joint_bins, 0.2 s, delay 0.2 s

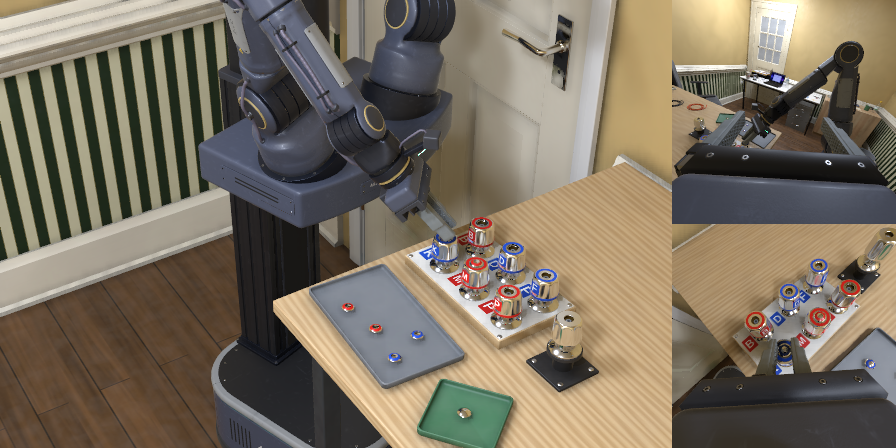R joints 8 10 -7 128 51 16 81, 442 -222 94, 55 34 -77, 53 -85 0, 19. L joints -15 -10 -9 121 69 72 80, 307 33 390, 6 -100 -7, -99 -7 13, 110. Torso joints 522. Camera 1257 -1405 1145, -54 60 -59, 76 65 -2

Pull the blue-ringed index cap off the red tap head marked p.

128 128 128 128 128 128 128 78 128 128 128 128 128 128 128 255 128
